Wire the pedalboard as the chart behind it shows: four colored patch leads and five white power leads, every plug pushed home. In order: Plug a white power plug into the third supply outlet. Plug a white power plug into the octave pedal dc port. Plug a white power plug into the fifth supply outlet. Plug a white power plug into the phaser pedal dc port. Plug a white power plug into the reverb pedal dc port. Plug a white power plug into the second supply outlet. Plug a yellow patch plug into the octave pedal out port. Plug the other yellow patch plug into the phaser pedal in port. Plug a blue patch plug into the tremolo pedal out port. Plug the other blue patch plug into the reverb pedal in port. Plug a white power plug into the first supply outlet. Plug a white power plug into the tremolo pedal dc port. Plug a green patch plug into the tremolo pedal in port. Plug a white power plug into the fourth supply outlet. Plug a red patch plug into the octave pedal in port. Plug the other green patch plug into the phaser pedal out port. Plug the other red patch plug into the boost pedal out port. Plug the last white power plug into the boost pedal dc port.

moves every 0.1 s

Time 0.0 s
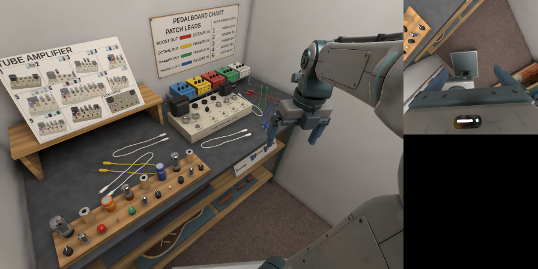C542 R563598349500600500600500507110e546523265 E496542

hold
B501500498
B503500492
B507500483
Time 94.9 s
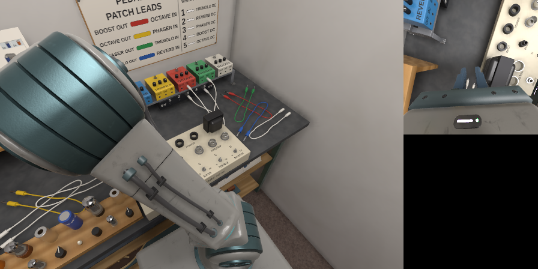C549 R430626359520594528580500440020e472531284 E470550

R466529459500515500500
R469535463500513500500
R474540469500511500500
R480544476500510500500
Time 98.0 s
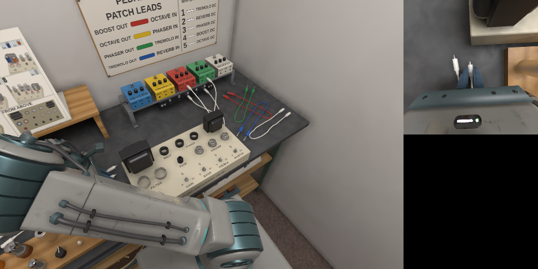C549 R416666339528594520559500419010e443554278 E470550

R504483509500498500500
R507473515500494500500
R509467520500488500500
R512463528500481500500
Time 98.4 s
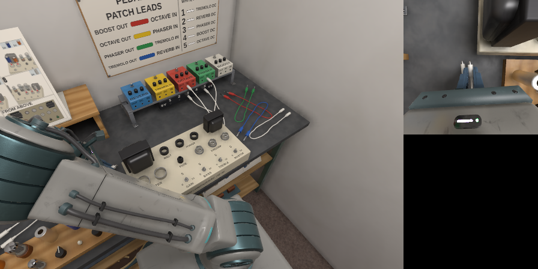C549 R418656345526594522566500425010e450547280 E470550

R516462535500474500500
R518467539501470500500
R519473540501469500500
R519481541501468499500
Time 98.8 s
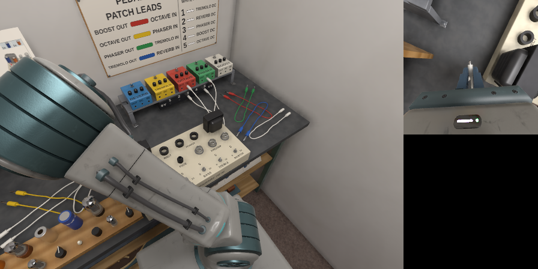C549 R426641362514594532591500459010e464536288 E470550

R519486541501468500500
R519491541501468500500
R520496541501468500500
R519500543501468500500
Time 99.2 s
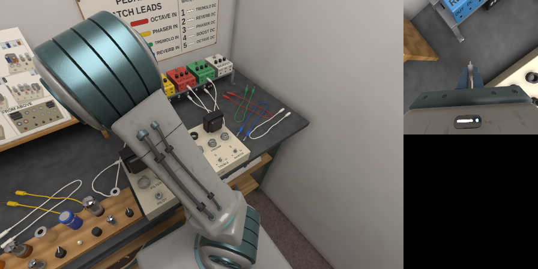C549 R434638380498593535600500507010e476531300 E470550

R519503544500470500500
R518507543500474500500
R515510541500478501500
R510511535501483501500
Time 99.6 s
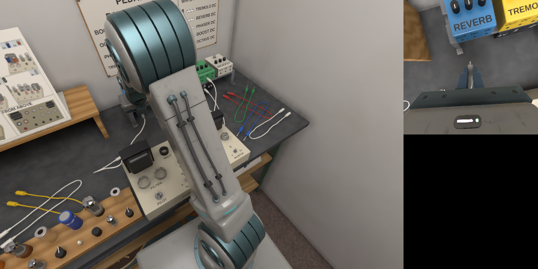C549 R442640398484593532589500545010e485533317 E470550

R505510530501489500500
R499508522500494500500
R495507515500497500500
R496504508
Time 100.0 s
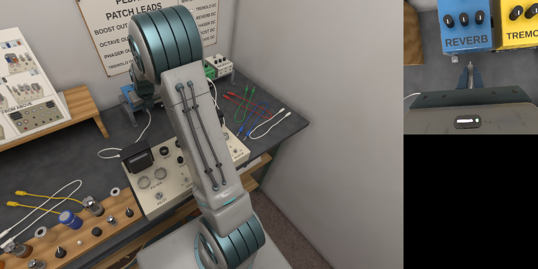C549 R442644408480593530583500555010e486538327 E470550

hold
hold
hold
hold
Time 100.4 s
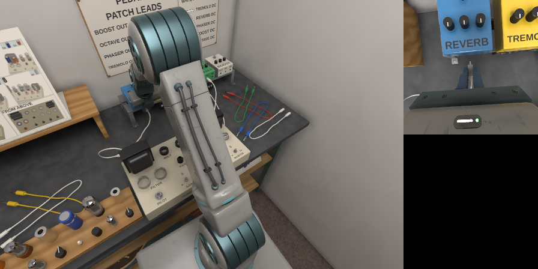C549 R442644409480593530583500555010e486539328 E470550

hold
R499499501
R498499503
R497499504500499500500
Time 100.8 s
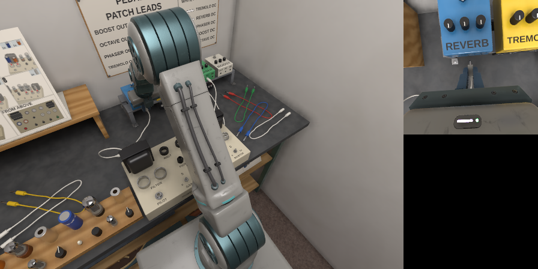C549 R441644410480593530583500555010e486539328 E470550

R496499504
R496499504
R496499504
R497500505
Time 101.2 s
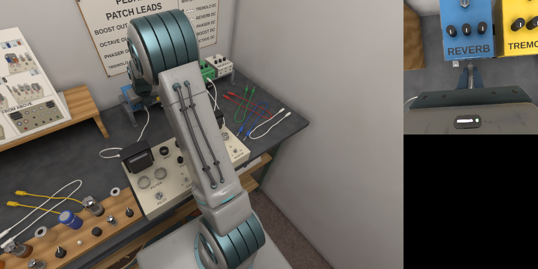C549 R439644411480593530583500556010e485540329 E470550

R497500505
R496500505
R496500506
R495500507
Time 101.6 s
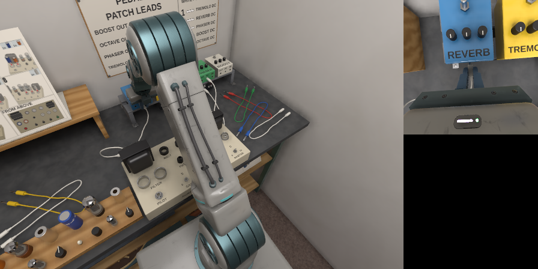C549 R438644413480594529583500556010e484541331 E470550

R495500508
R494500509
R495500507
hold
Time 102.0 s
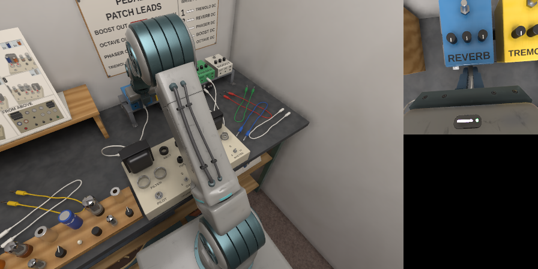C549 R438644414481594528583500556010e483542332 E470550

R496500505
R498500503
R498500502
hold
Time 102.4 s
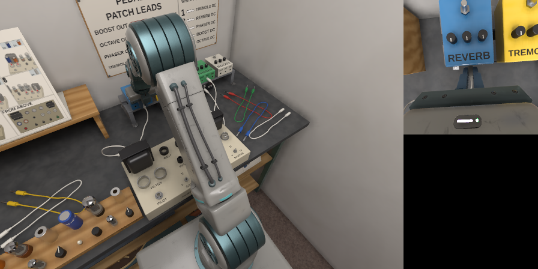C549 R438644414480594529583500556010e484542331 E470550

hold
R500500500500500500500
hold
hold
hold
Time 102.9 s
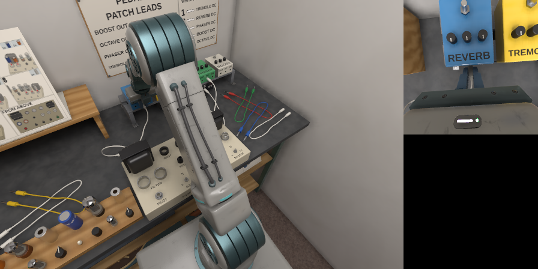C549 R438644414480594529583500556010e484542331 E470550

R499500501500500500510
hold
R499500501501500501500
R499500500
